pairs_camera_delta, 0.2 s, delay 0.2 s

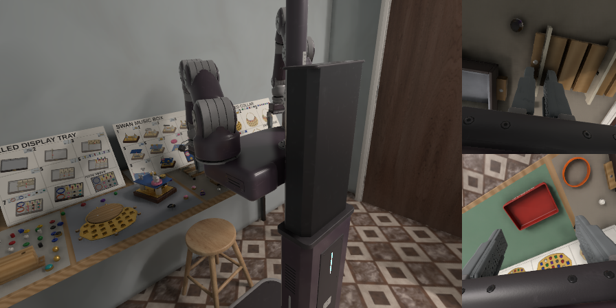R 245 -138 1192, 8 93 37, -93 20 -31, 94. L -153 69 1149, 8 93 36, -63 -23 74, 16. Base. Camera 497, -7 -93 -36

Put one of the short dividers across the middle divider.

R: position x=+0 y=+0 z=+0 grip=+1 | L: position x=-1 y=+0 z=+0 rotation rx=+0.4 ry=-0.1 rz=+0.1 grip=-16 | base forward=+0 left=+0 turn_left=+0.0
